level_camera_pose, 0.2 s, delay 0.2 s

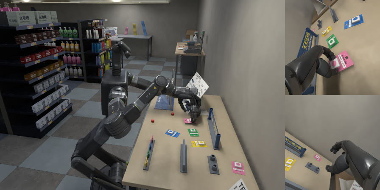R 266 476 931, 42 91 -4, 90 -43 -11, 53, tips 15 13 125, 24 81 126, 7 81 125, -10 40 66, -21 39 59. L 407 795 1353, 0 100 0, 0 0 100, 35, tips 15 -21 124, 24 -70 126, 6 -71 125, -10 -40 58, -21 -40 53. Base. Camera 827, 0 40 92, 100 -1 0
R566619483542591496590457489053t500500500i500500500m500500500r500500500l500500500 L602699588500600500500500600035t500500500i500500500m500500500r500500500l500500500 B500500500

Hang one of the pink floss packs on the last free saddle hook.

Rl500500499 L602687588500600501500499600020t501489498i499507499m500506499r499499499l500499498
